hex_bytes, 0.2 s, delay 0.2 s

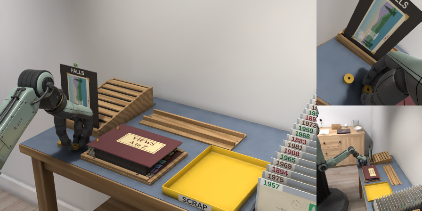R -254 642 1176, 0 100 0, 57 0 82, 15, tips 20 39 148, 31 73 150, 7 73 149, -13 52 67. Base. Camera 666, -1 41 91, 100 2 0

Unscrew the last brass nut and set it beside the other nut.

8037FF805800800800FF47ED7F480A80080080080C802807800800800800800800
